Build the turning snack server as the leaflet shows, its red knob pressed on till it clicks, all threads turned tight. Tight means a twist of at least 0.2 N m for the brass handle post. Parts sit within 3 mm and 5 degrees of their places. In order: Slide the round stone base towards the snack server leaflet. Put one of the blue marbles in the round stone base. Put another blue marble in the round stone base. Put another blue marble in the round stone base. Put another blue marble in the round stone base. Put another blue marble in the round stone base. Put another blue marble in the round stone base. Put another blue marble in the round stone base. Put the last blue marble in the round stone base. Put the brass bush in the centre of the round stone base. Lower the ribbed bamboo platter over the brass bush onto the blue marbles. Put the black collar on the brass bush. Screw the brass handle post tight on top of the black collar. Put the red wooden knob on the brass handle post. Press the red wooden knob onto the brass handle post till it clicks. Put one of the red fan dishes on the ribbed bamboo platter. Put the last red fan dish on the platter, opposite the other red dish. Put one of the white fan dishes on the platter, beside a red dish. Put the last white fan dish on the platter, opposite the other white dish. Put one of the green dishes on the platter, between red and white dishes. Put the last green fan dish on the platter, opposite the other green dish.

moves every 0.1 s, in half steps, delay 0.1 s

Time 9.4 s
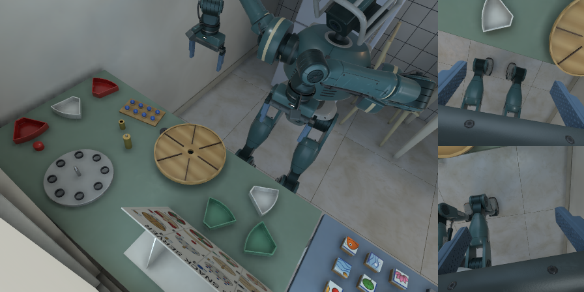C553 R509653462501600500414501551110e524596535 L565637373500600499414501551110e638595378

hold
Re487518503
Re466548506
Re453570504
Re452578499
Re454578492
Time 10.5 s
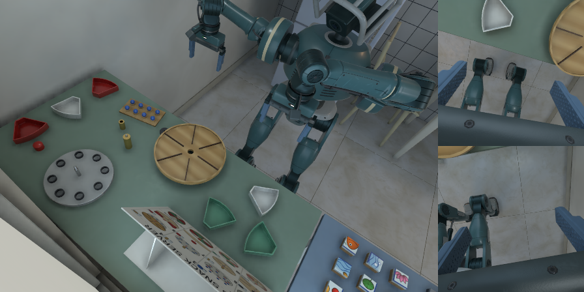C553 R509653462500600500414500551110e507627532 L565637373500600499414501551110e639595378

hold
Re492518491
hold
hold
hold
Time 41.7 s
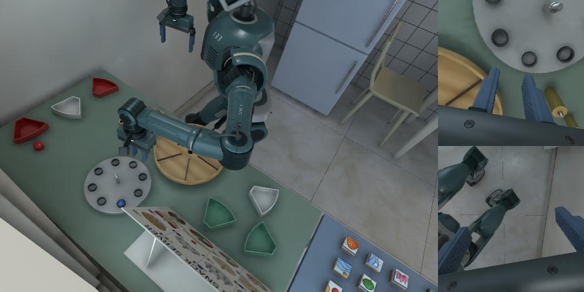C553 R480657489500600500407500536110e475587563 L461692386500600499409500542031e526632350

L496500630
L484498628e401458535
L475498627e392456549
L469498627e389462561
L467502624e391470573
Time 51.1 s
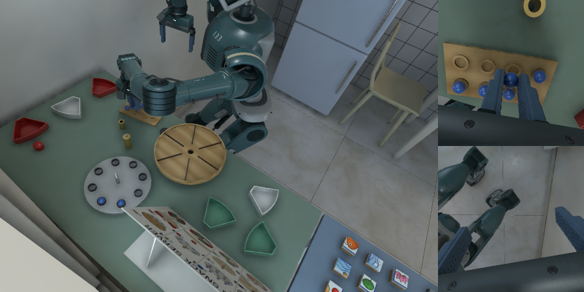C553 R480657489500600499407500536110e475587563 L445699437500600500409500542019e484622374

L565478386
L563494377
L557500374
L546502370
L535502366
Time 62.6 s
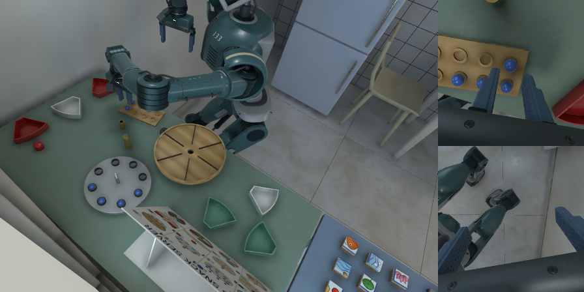C553 R480657489500600499407500536110e475587563 L432703447500600500409500542031e473628387

L500550500
L500544500500500500484
L500524500
L500508500
hold
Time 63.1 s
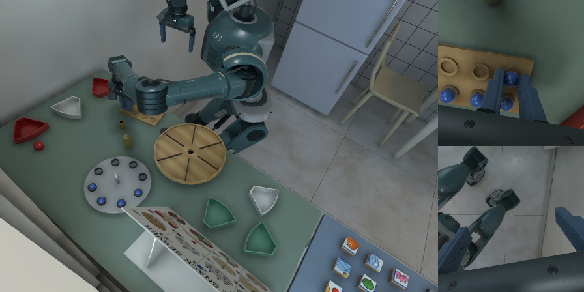C553 R480657489500600499407500536110e475587563 L433711447500600500409500542019e472632387

L500496500
L500476500
L505452493
L525434471
L547430444
L565450420
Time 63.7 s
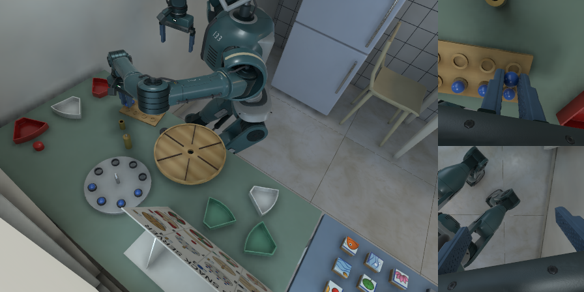C553 R480657489500600499407500536110e475587563 L437698441499600500409499542019e478626380

L576474408e584484417
L578492398
L574498393
L562502385
L551504379
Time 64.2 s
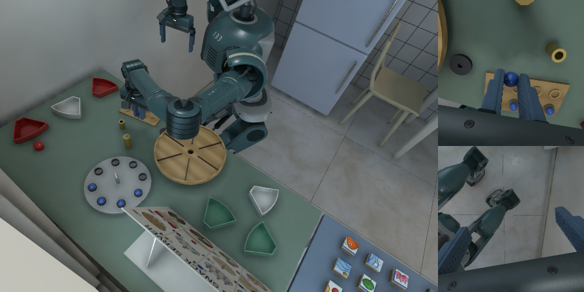C553 R480657489500600499407500536110e475587563 L455695417499600501409499542019e505627357

L537502375
L525502373497500500500
L512502370
L505504371
L503516378
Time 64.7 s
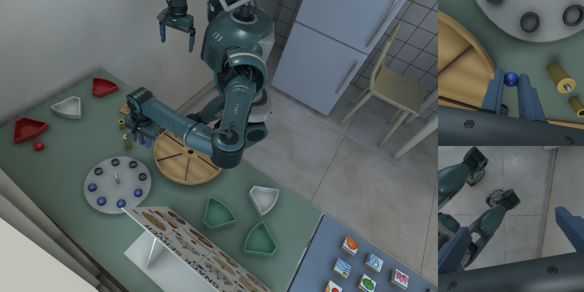C553 R480657489500600499407500536110e475587563 L462695384500600500409500542019e530636349

L502532395
L502542435
L501542473
L499526496
L497510500
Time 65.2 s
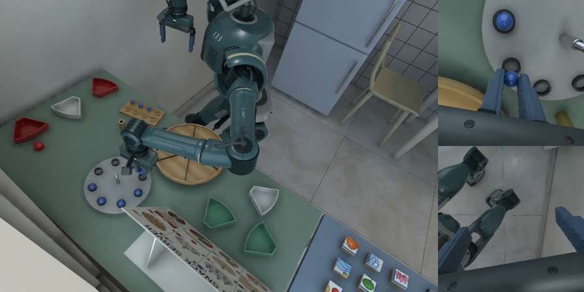C553 R480657489500600499407500536110e475587563 L463704366500600500409500542019e535638349

hold
hold
L501514502
L501528502500500500512
L500522500
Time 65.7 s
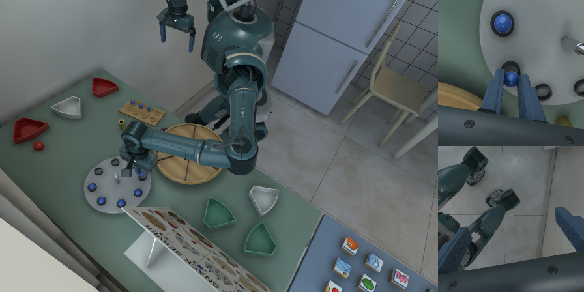C553 R480657489500600499407500536110e475587563 L463706366500600500409500542019e534639349

hold
L500500500
L500496500
L500476503
L500452516
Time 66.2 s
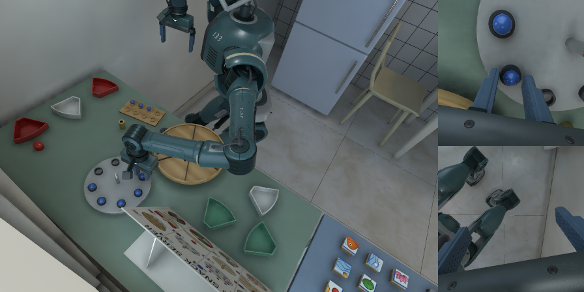C553 R480657489500600500407500536110e475587563 L463706366500600500409500542031e534639349

L495446555e486486502
L490454596e460476506
L487470622e438470508
L489484631e421470515
L489490634e410470522
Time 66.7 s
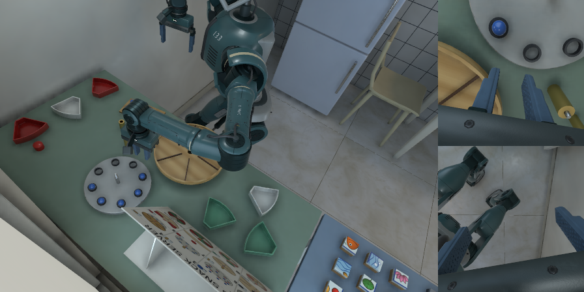C553 R480657489500600500407500536110e475587563 L461696387500600499409500542031e523633351

L489490634e403464534
L489490634
L487488632502500499500
L489490634
L486492631
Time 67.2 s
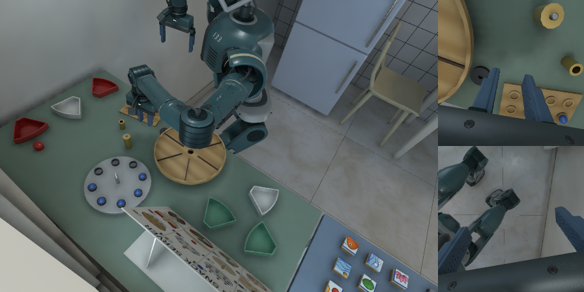C553 R480657489500600500407500536110e475588563 L457693426500600499409501542031e495624364

L488504624e406480584
L489518610
L494534569
L495540528
L498528504
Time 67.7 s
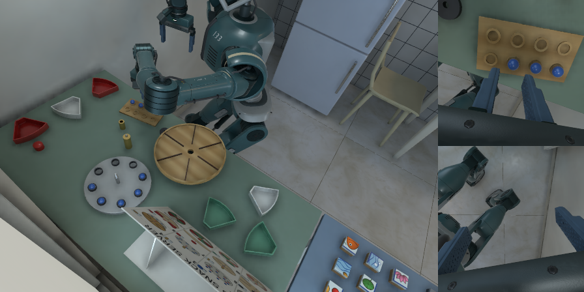C553 R480657489500600499407500536110e475587563 L455699449500600499409501542031e478624381

hold
L500502500
hold
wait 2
L499500498
hold
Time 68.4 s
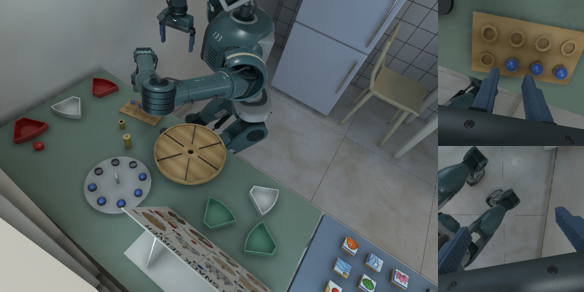C553 R480657489500600499407500536110e475587563 L455700449500600500409500542031e478624381

L499500498
hold
hold
L499522498
L499544498
L498552501
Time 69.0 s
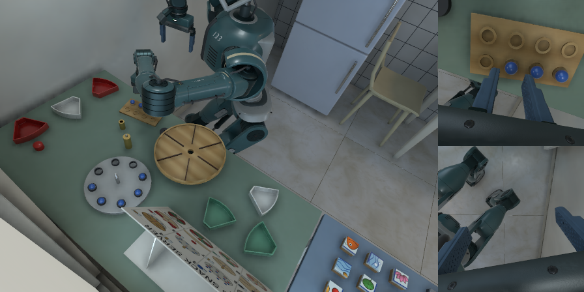C553 R480657489500600499407500536110e475587563 L455704448500600499409500542031e477627381

L498544501503500500484
L500526500
L502510499500500500500
hold
hold
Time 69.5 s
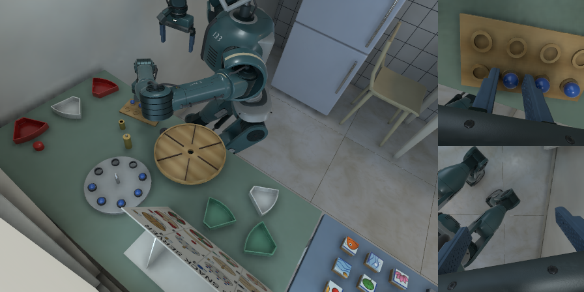C553 R480657489500600499407500536110e475587563 L455711449500600500409500542030e476630381

hold
hold
hold
L500496500
L499476498
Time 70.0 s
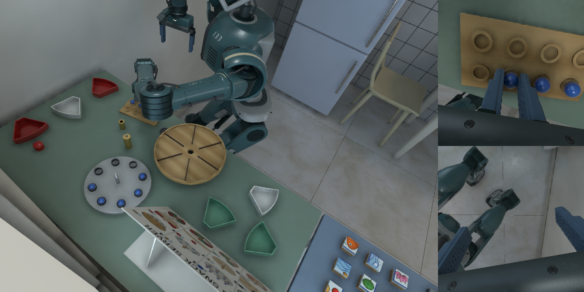C553 R480657489500600499407500536110e475587563 L455710448500600500409500542019e476630381

L493454492e510470494
L471444467
L446448438
L430466415
L423484405
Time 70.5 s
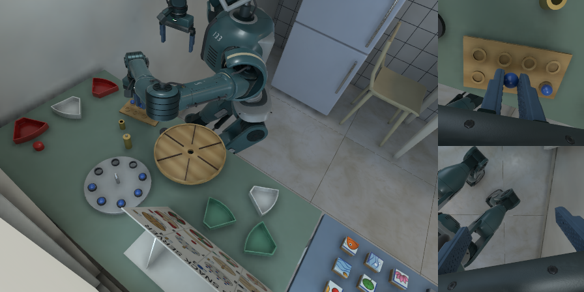C553 R480657489500600499407500536110e475587563 L443698434501600501409500542019e482625375

L425494398
L430496394498500501500
L440496388e526506475
L453496385e527502476
L466494378
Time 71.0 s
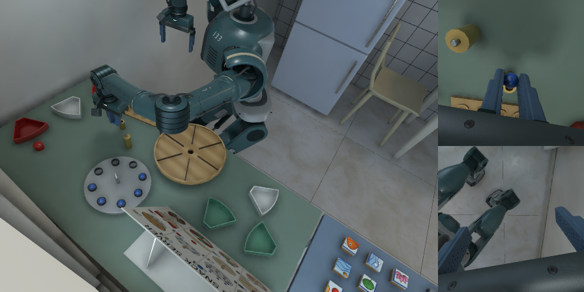C553 R480657489500600499407500536110e475587563 L427697405501600500409500542019e489627368

L478496376
L487496374
L493498376498500501500
L497510386
L500526402e516510488
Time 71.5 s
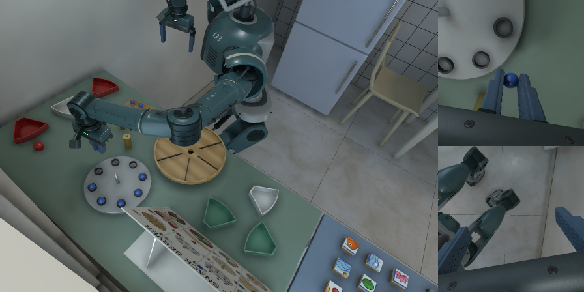C553 R480657489500600499407500536110e475587563 L425698374500600501409500542019e497631361

L500540439
L498540476
L500528497
hold
L500500500
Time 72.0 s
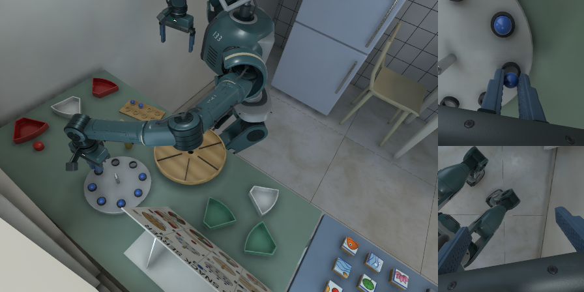C553 R480657489500600499407500536110e475587563 L425705368500600500409500542019e498633361

hold
L498502501
L500512500
L500522500500500500512
L500518500
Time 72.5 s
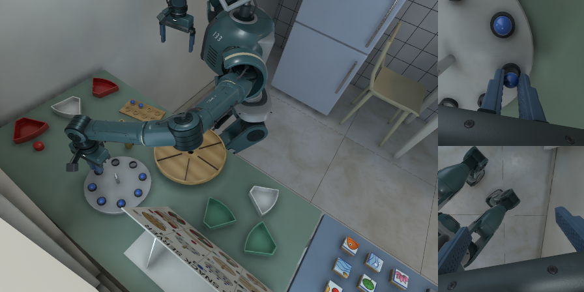C553 R480657489500600499407500536110e475587563 L425707368500600500409500542019e497634361

hold
L500500500
L500496500
L500478503
L498456513
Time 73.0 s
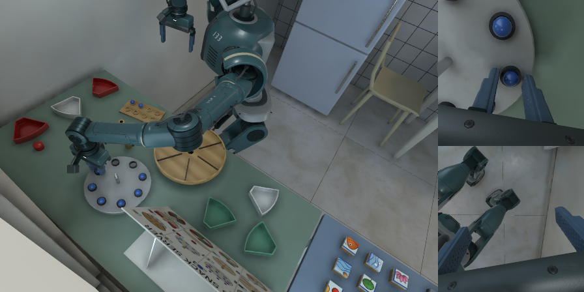C553 R480657489500600500407500536110e475587563 L425706368500600500409500542031e497634361

L496448548
L492454586
L489468613
L490484623e461480531
L494490627e459478535
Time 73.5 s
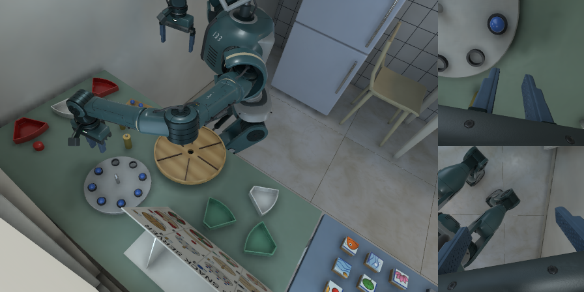C553 R480657489500600500407500536110e475587563 L423696390500600500409500542031e492629365

L504490626
L516490626
L527492622
L541492618
L551490614502500499500
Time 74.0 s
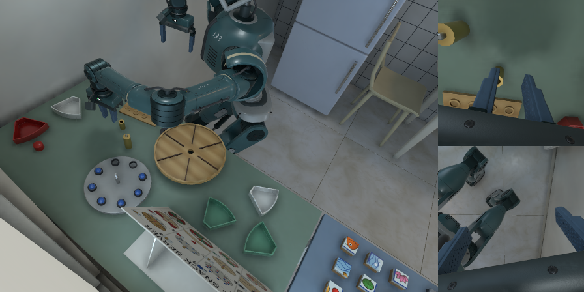C553 R480657489500600500407500536110e475587563 L428694423500600499409500542031e483625374

L561490611e475478535
L565494605
L562508597
L555524582
L533536551
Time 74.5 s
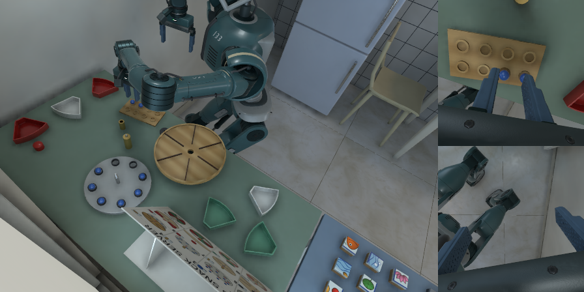C553 R480657489500600500407500536110e475587563 L445696451500600500409500542031e475622384

L513538521
L503526503
L500510500
hold
hold
L499522498
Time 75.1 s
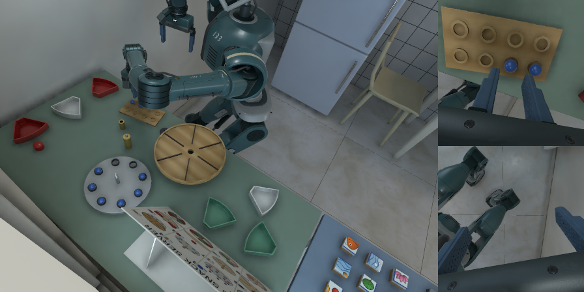C553 R480657489500600499407500536110e475587563 L445700452500600500409500542031e474625386

L500544500
L500552500
L500544500500500500484
L500526500
L500510500
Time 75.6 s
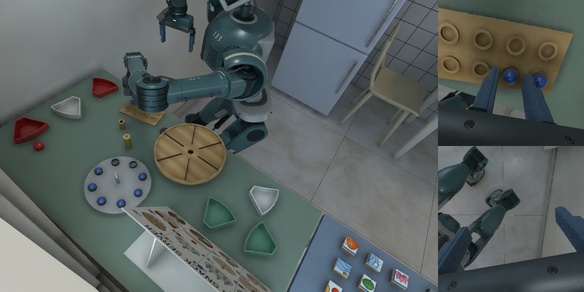C553 R480657489500600499407500536110e475587563 L445710452500600500409500542025e472630387

hold
L500496500
L502476499e506478495
L505452490
L520444459
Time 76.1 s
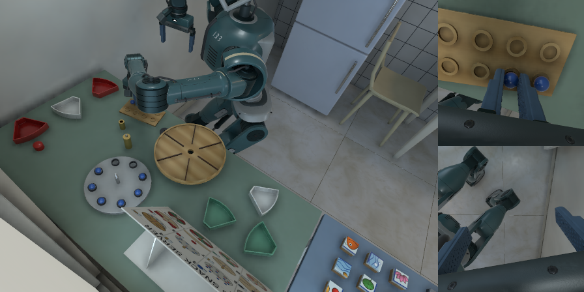C553 R480657489500600500407500536110e475587563 L445707452500600500409500542019e473627386

L540450423
L551466397
L554484388
L546494381e607510410
L535496375e612512425
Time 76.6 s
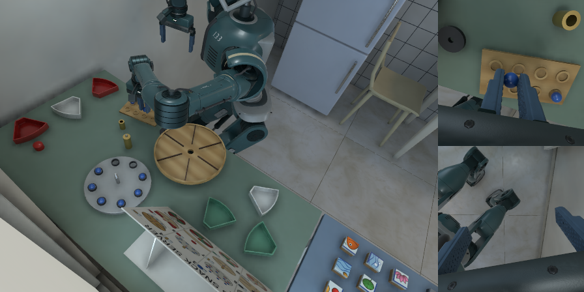C553 R480657489500600499407500536110e475587563 L456698429500600501409500542019e495625363

L516496372
L500496371
L483496370
L471498372498500501500
L466508381
